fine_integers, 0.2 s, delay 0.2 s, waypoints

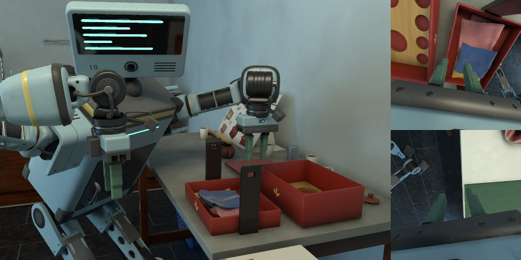R 411 -337 191, 1 0 -100, 88 -48 1, 41. L 521 114 171, 0 0 -100, -61 -79 0, 32. Base. Camera 955 -837 479, -55 81 -22, 83 56 1
41106,-33660,19135,26967,16007,169,4055,52136,11379,17137,-29728,10126,71,3212,0,0,0

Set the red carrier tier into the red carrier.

41139,-33644,19089,26947,16063,86,4055,56225,15113,14504,-29560,10410,8,3212,-38,-34,-1
